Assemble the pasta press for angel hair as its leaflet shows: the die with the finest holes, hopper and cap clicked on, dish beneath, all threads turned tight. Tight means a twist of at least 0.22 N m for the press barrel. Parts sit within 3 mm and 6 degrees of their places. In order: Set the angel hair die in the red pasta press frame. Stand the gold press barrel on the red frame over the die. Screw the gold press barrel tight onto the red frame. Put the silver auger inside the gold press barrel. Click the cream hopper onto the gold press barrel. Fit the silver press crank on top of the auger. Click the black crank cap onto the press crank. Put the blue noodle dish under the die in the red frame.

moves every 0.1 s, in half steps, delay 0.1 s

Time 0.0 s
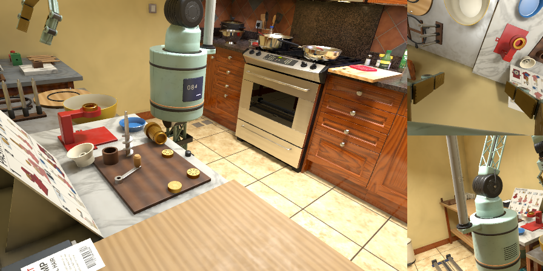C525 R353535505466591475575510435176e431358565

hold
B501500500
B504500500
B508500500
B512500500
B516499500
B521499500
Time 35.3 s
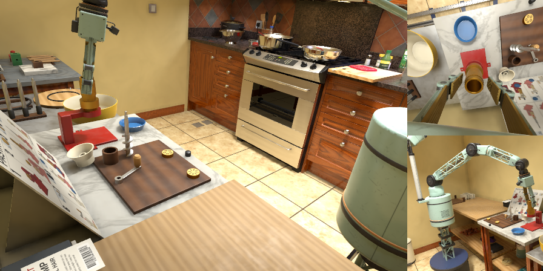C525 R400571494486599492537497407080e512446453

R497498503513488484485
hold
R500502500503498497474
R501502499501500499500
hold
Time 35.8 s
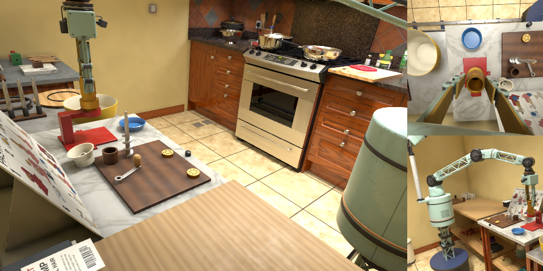C525 R400570495500600499547500412055e506457450

hold
hold
hold
R499502501500534500500
R499502501500568500500
R497502500500576500500
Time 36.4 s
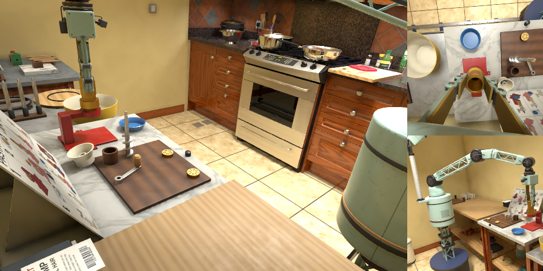C525 R400570494500600500537500407051e506458450

R499502499500570500500
R499502499500554500514
R499502499501528501500
hold
R500498500500500500500
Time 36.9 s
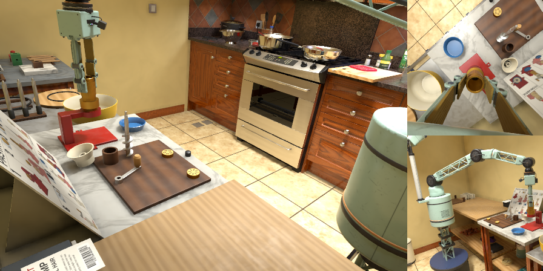C525 R400570494500600500483500401060e506458449

R501500501500486500500
R501502501500456500500
R500500500500430500500
R500500500500422500500
R500500500500422500500
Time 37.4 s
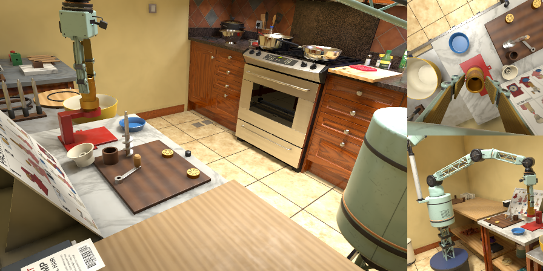C525 R400570494500600500514500401065e506457449

R500500500500422500500
R500500500500422500500
R500500500500422500500
R500500500500422500500
R500500500500422500500
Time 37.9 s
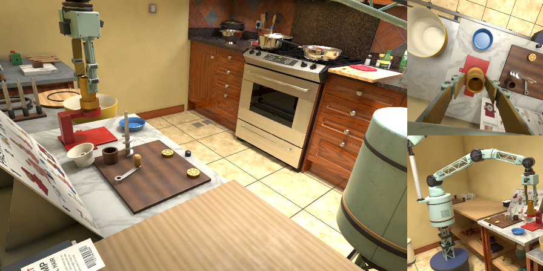C525 R400570494500600500579500438065e506457449

R500500500500422500500
R500500500500422500500
R500500500500422500500
R500500500500422500500
R500498500500422500500
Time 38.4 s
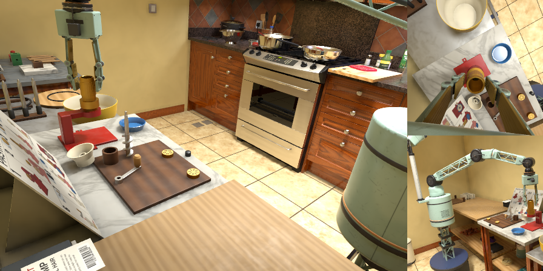C525 R400570494500600500600500510065e506458450

R500500500500422500500
R500500500501422501500
R500500500501422501500
R500500500500422500500
R500502500500422500500
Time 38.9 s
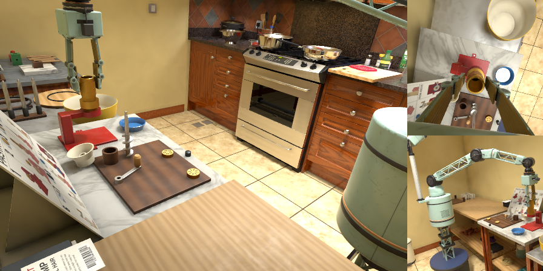C525 R400570494499600500565500576065e506457449

R500500500500422500500
R500498500500422500500
R500500500500422500500
R500502500500424500500
R500500500501422501500
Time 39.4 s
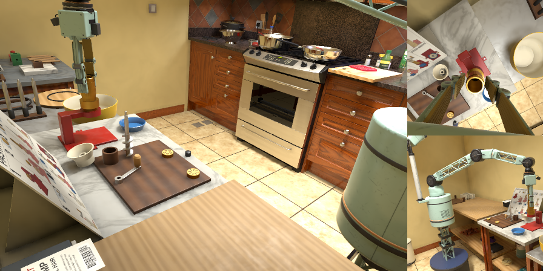C525 R400570494500600499494501600065e506458450

R500500500501422501500
R500498500501422499500
R500500500501422499500
R500502500500422500500
R500500500500422500500
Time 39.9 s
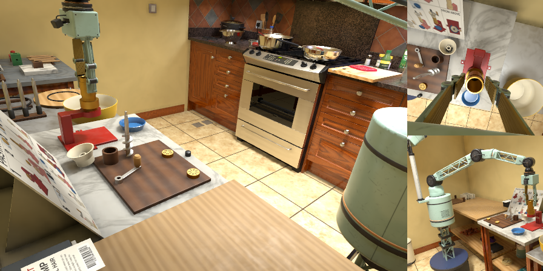C525 R400570494500600500427500568065e506458449

R499500501500422500500
R500500500500422500500
R500498500500422500500
R500500500500422500500
R500502500500422500500
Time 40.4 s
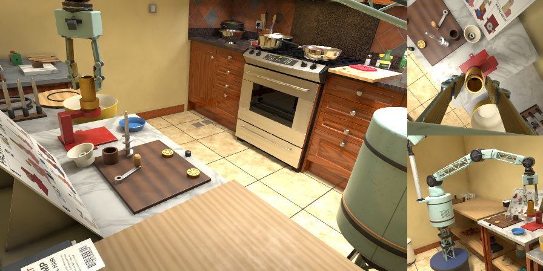C525 R400570495500600500400500499065e506458449

R500500500500422500500
R500500500500424500500
R500500500500430500500
R500498500500438500500
R500500500500462500500
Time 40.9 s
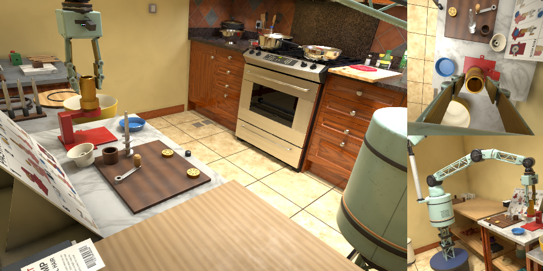C525 R400570495500600500427500432065e505458449

hold
R500500500
R500500500500502500473
hold
hold
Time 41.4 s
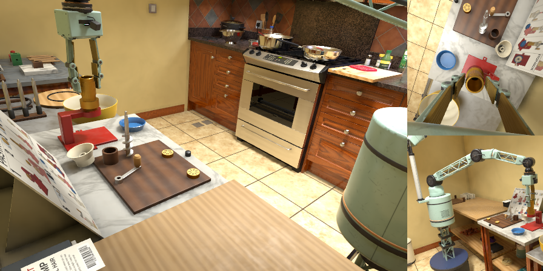C525 R400570494500600500440500420065e505458449

hold
hold
hold
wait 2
R499500499499534501500
R499500499499568501500
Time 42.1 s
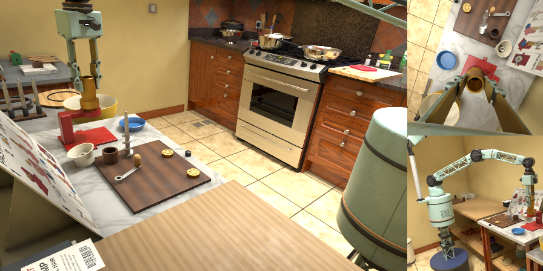C525 R400570495500600500439500420051e505458449

R499500499499578501500
R499500499499578501500
R499500499499578501500
R499500499500578500500
R497500497500578500500
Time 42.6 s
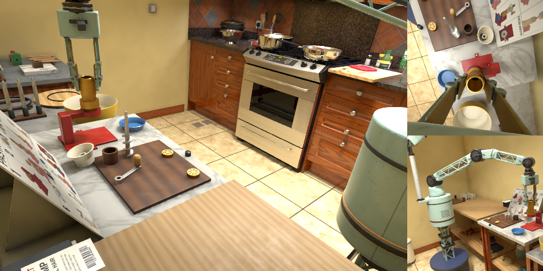C525 R400570495500600500402500480051e506458449

R497500497500578500500
R497500497499578501500
R497500497499578501500
R496500499500580500500
R496500499500578500500
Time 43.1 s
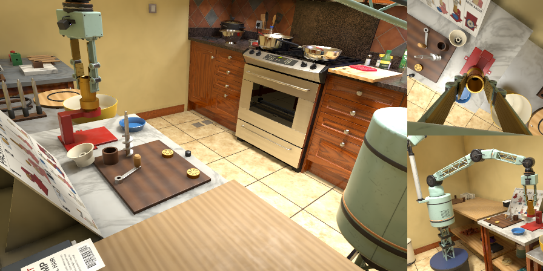C525 R400570495500600500415500553051e506458450

R496500499499578501500
R496500499500578503500
R496500499500578503500
R496500499500578503500
R496500499500578503500
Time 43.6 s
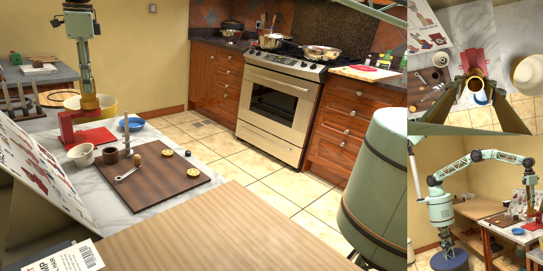C525 R401571495501600500475500597051e505458450

R496500499500580500500
R496500499500580500500
R496500499501578501500
R496500499500578503500
R496500501501578501500
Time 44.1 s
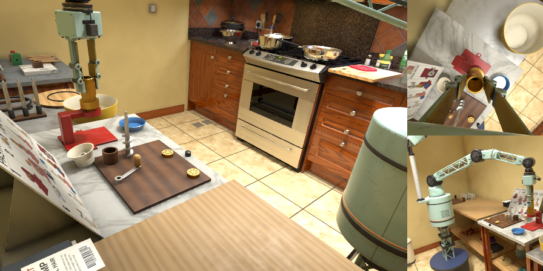C525 R401571494501600500549500587051e505458449

R496500501500578500500
R497500500500578500500
R497500500501578501500
R497500500501580501500
R497500500500578500500
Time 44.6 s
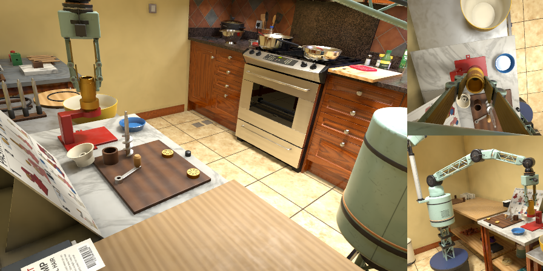C525 R400571494500600500596500529051e506458449

R497500500500578500500
R497500500500578500500
R497500500500578500500
R499500501500578500500
R499500501500580500500
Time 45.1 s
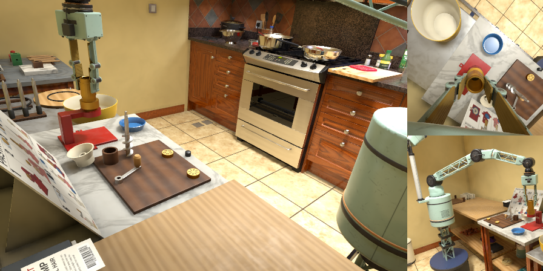C525 R400571494500600500589500455051e505458449

R499500501500580500500
R497500500500578500500
R497500500500578500500
R499500501499578501500
R499500501500574503500
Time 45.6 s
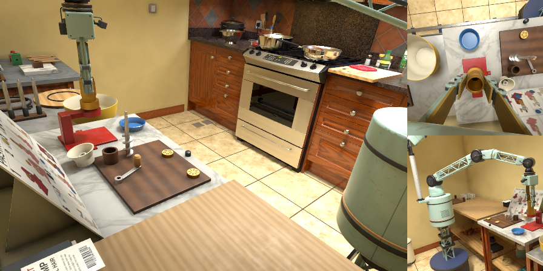C525 R400571494501600500533500406051e505459449

R500500500500566500515
R499500499500546500500
hold
hold
hold
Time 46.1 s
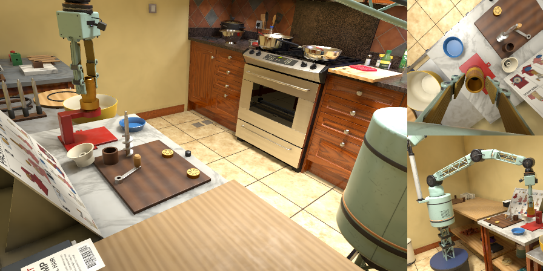C525 R400571494500600500484500401066e506458449

R501500501500478500500
R500500500500446500500
R500500500500426500500
R500502500500422500500
R500500500500422500500
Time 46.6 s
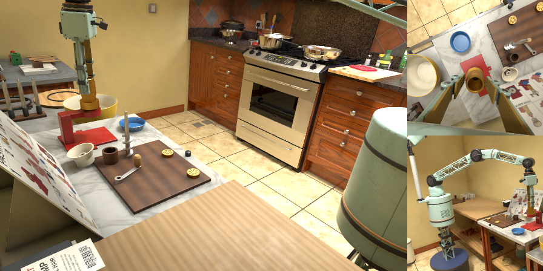C525 R400571494500600500519500402066e506458449

R500500500500422500500
R500500500500422500500
R500500500500422500500
R500500500500422500500
R500500500500422500500
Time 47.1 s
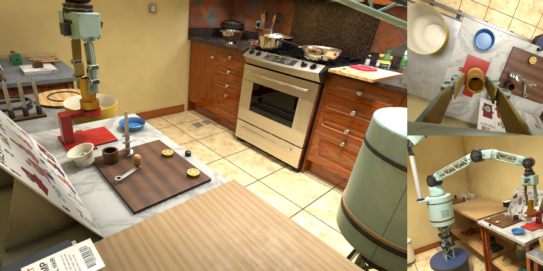C525 R400571494500600500582500442066e506458450

R500500500500422500500
R500500500501422501500
R500500500501422501500
R500498500500422500500
R499502501500422500500
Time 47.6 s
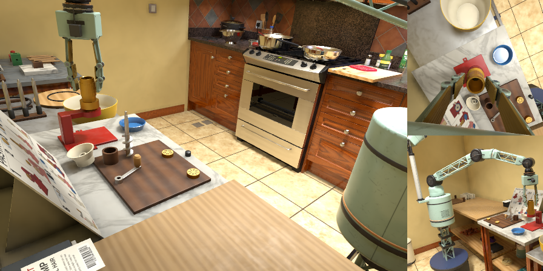C525 R400571494499600500599501515066e506457449

R500500500500422500500
R501498499501422499500
R500500500501422499500
R500502500500422500500
R500500500500422500500
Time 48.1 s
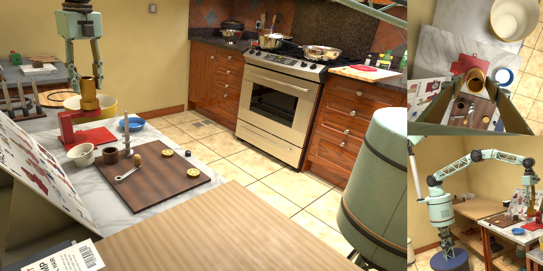C525 R400571494500600500561500579066e505458449

R500498500500422500500
R500500500500422500500
R500500500500422500500
R500500500500422500500
R500500500500422500500
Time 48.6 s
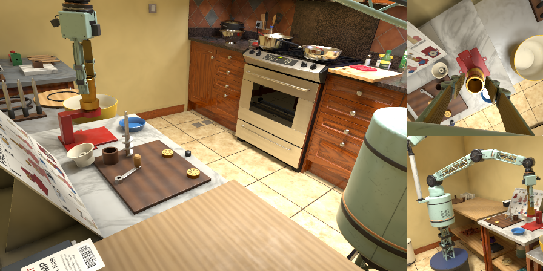C525 R400571494500600500489500599066e505458449

R500500500500422500500
R500500500500422500500
R500500500500422500500
R500500500500422500500
R500500500500422500500
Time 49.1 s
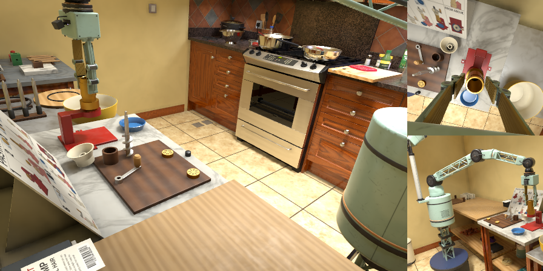C525 R400571494500600500423500564066e505458449

R500500500500422500500
R500500500500422500500
R500500500500422500500
R500500500500422500500
R499500501500424500500
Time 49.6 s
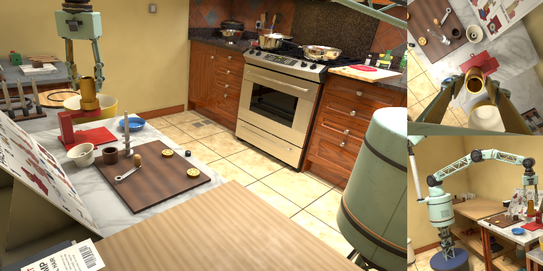C525 R400571494500600500400500493066e505458449

R499500501499424501500
R500500500499424501500
R500500500500430500500
R499500499500444500500
R500500500500472500500
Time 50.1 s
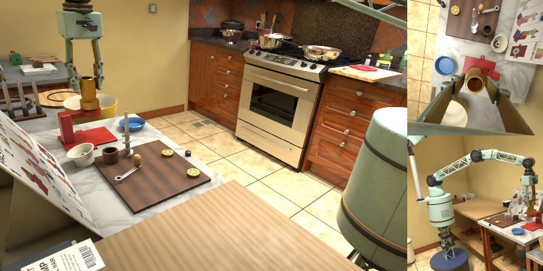C525 R400571495500600500430500428066e505459450

R501498501501494501500
R500500500
R501500499500500500472
R500502500
R500500500
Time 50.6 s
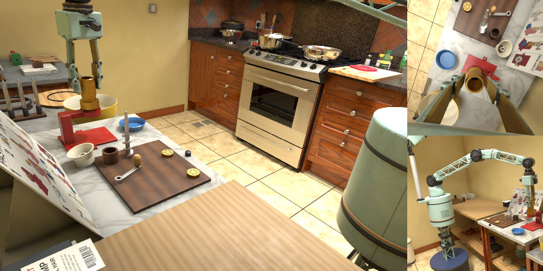C525 R400571494500600500441500420064e506458449

hold
hold
hold
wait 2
R499500499500534500500
R499500499500568500500
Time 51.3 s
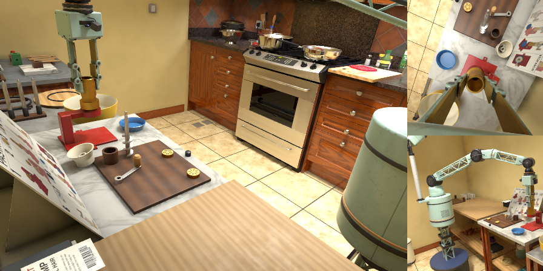C525 R400571495500600500438500422051e506458449

R499500499500580500500
R499500499500580500500
R499500499500580500500
R499500499500578500500
R497500497500580500500
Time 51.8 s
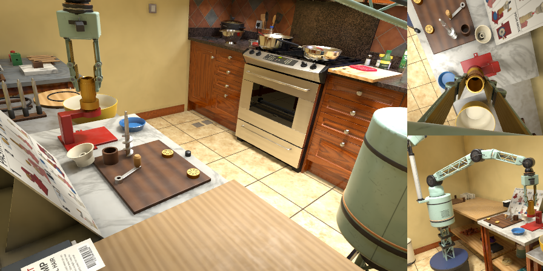C525 R400571495500600500401500486051e506458450

R497500497500580500500
R497500497499580501500
R497502497499580501500
R497502497499580501500
R496502499500578500500
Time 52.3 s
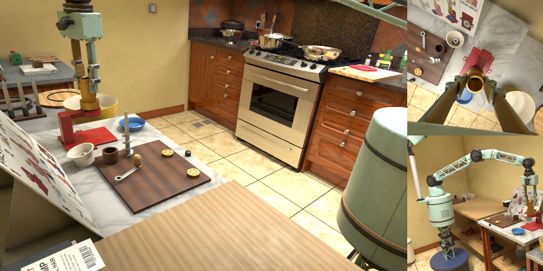C525 R401571495500600500419500559051e506458450

R496502499500578500500
R496502499499580501500
R496500499500580503500
R496502499500580503500
R496502499500580500500
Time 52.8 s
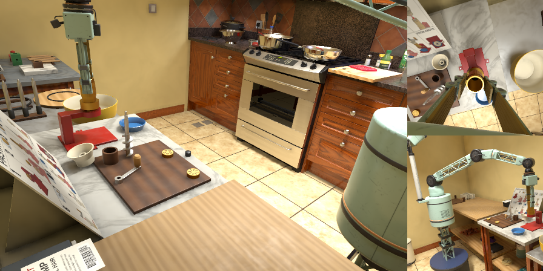C525 R401571495500600500482500598051e505458450

R496502499500580500500
R496502499500580503500
R494502500500578503500
R494502500500578500500
R494502500500580500500
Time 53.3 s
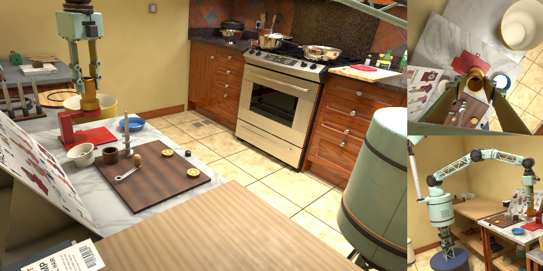C525 R401571494500600500555500583051e506458449

R497502500501580501500
R496502501501578501500
R496502501500578500500
R496500501501580501500
R497502500501580501500
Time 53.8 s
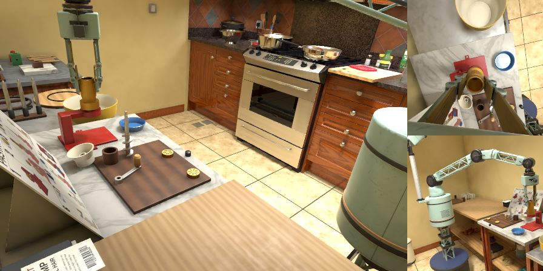C525 R400571494500600499598500522051e505459450

R497502500501580501500
R497502500499580501500
R499502501499578501500
R499502501500578500500
R499502501500580500500
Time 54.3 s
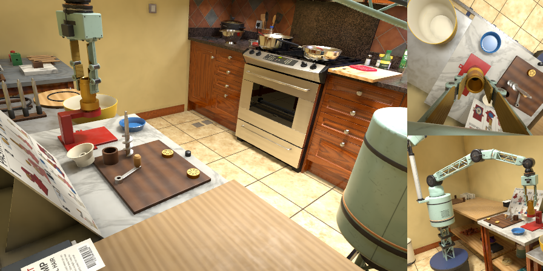C525 R400571494500600499586500448051e505458450

R499502501500580500500
R499502501500578500500
R499502501500578500500
R500502500500578500500
R500502500501572501500
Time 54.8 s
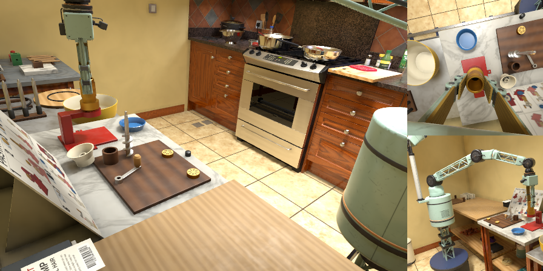C525 R400572494500600500525500403051e505459450

R500500500500566500515
R500500500500546500500
hold
R500500500500502500500
hold
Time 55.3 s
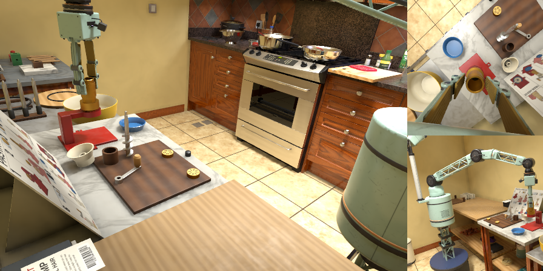C525 R400571494500600500483500401066e505458450

R500502500500478500500
R500498500500446500500
R499498499500426500500
R499500499500420500500
R500500500501420501500
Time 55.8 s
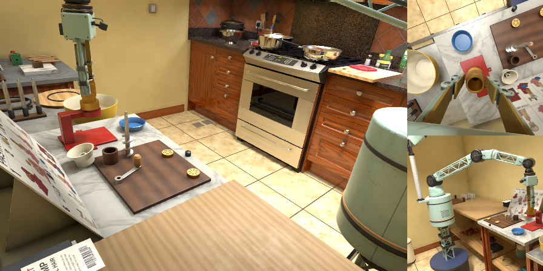C525 R400572494500600500526500403066e505459450

R500500500501422501500
R500500500500422500500
R500500500500422500500
R501500501500422500500
R501498501500422500500
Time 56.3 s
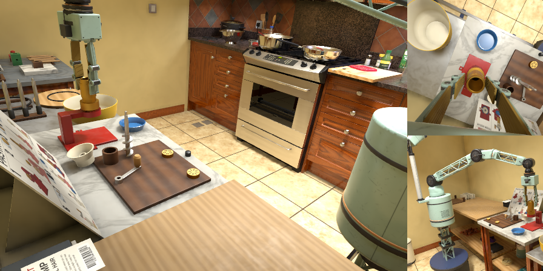C525 R400572494500600500586500448066e505458449

R500502500500422500500
R500502500500422500500
R500500500500422500500
R500500500501424499500
R500500500501424499500
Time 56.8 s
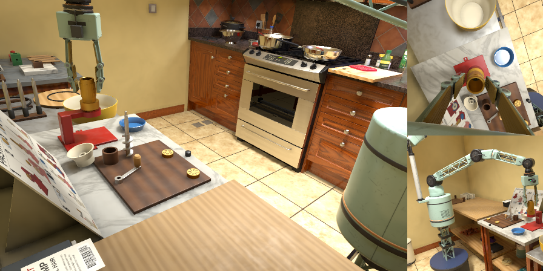C525 R400572495500600500598500522066e506458450

R499500499500422500500
R500500500500422500500
R500500500500422500500
R500500500500422500500
R500500500500422500500
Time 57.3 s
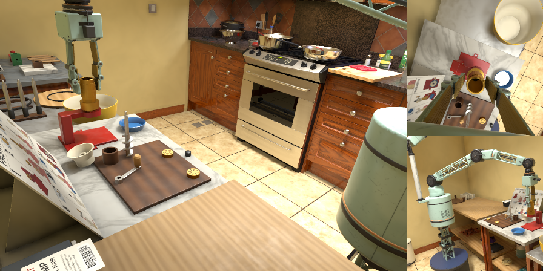C525 R400572494500600500555500583066e505458449

R500500500500422500500
R500500500500422500500
R500500500500422500500
R500500500500422500500
R500500500500422500500
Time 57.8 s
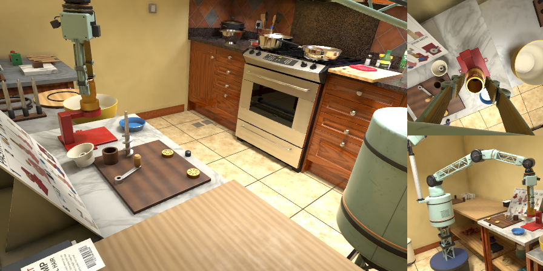C525 R400572494500600500482500598066e505459450

R500500500500422500500
R500500500500422500500
R500500500500422500500
R500500500500422500500
R500500500501424501500
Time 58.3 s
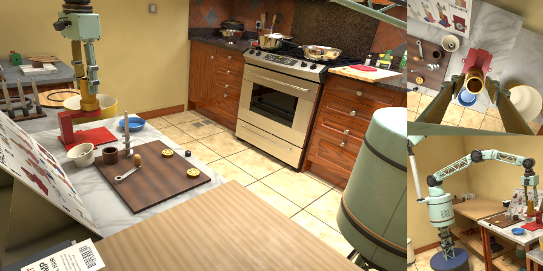C525 R400572494500600500419500559066e505459450

R500500500501422501500
R500498500500422500500
R500500500500422500500
R500500500500422500500
R500500500500422500500
